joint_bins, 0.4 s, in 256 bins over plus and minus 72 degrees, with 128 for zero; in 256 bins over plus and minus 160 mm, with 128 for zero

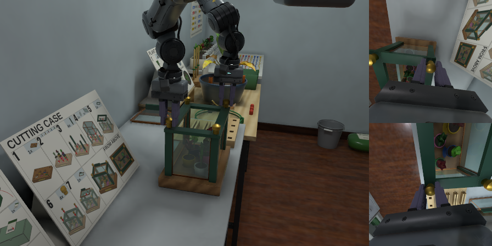R joints 80 4 -125 121 -63 -26 -65, 215 -34 213, 0 0 -100, 100 -2 0, 25. L joints 74 38 -107 107 -68 -20 57, 382 176 212, 0 0 -100, 98 -18 0, 25. Torso joints 658. Base. Camera 244 1056 571, 10 -92 -38, -99 -12 3

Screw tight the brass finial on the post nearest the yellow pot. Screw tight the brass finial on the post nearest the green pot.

122 132 134 128 120 125 211 0 137 125 116 129 135 133 47 0 127 128 128 128
